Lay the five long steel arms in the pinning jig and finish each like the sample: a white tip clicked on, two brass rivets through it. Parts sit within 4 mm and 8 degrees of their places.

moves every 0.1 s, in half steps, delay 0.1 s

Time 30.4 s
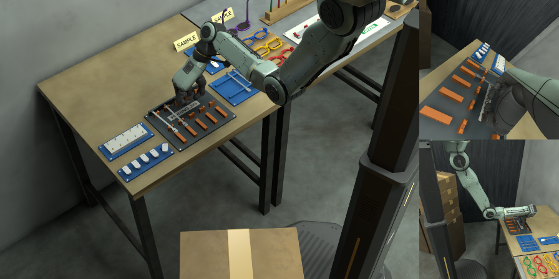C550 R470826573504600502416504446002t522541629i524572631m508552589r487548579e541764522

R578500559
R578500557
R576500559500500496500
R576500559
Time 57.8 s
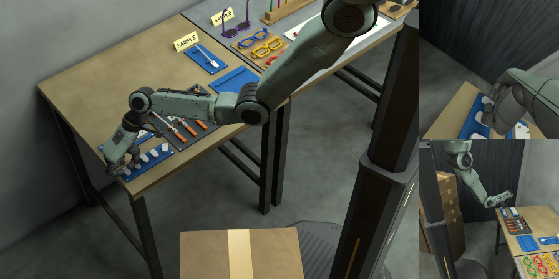C550 R416832500503600502419504442003t523540628i524572630m508552585r487549576e518760500

R500498500t500507497i500494497m500500496r500501497
R502486500m500500496r500501497
R504474504
R519472517t501507497i501493497m500501497r500501497
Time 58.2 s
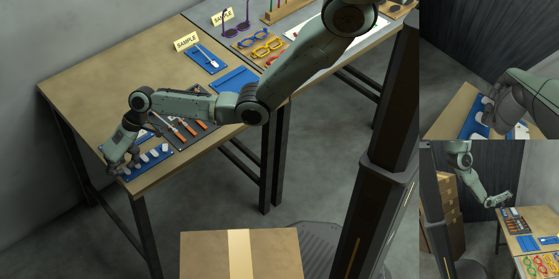C550 R416831500503600502419504442003t522541629i524572630m508552579r487549571e518761500

R539476533
R560488550
R576496561m500501499r500501499
R582502565
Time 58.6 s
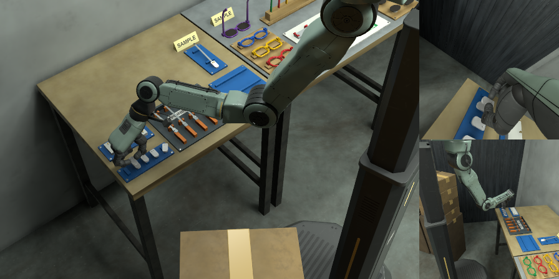C550 R424826507502600503419503442003t522541629i524572631m508553576r487550568e526764501

R582502567
R582502567
R582500567
R582500567
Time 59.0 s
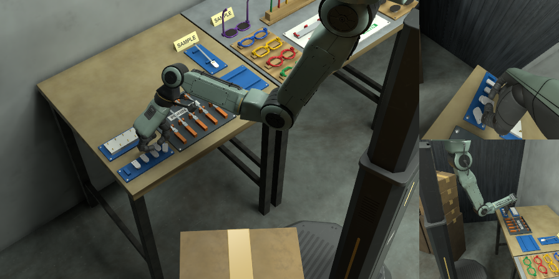C550 R442826521502600502419503442004t522540629i524572631m508554576r487551568e538769502

R584502567
R582502567
R582502567
R582500567
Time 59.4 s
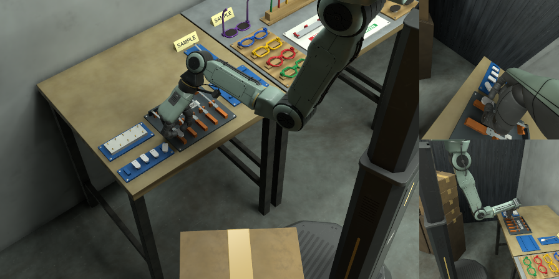C550 R460826536502600502419503442004t522540629i524572631m508554576r487551568e548771503

R582502567
R582500569
R582500567
R576502563
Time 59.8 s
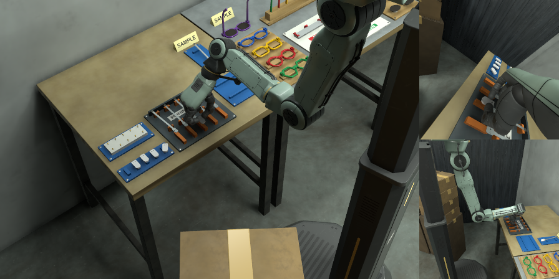C550 R478826551502600502419503442004t522540629i524572631m508554576r487551568e553772505

R566506556
R545514538
R521522519
R508522508
